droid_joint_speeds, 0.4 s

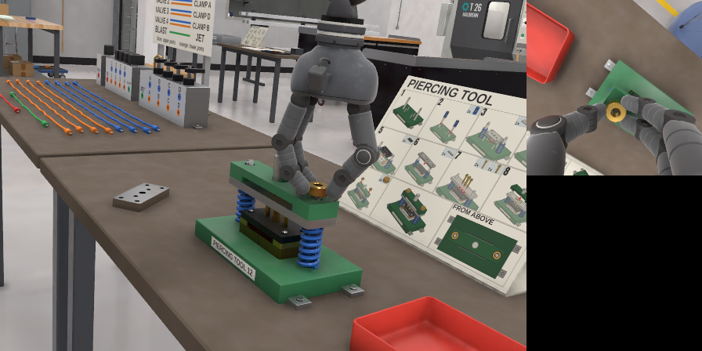R joints 125 40 -131 95 -71 25 10, 815 -350 152, 0 0 -100, -65 76 1, 18, tips 0 -21 177, 15 19 177, -15 20 178. Torso joints 673. Base. Camera 427 -1002 360, 41 87 -27, 91 -40 10

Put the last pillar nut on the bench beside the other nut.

[0.12, -0.09, -0.23, 0.03, 0.21, 0.10, -1.76, 0.98, 0.000, 0.000, 0.000, 0.000, 0.000, 0.000, 0.000, 0.000, 0.000, 0.001, 0.000, 0.000, 0.000]
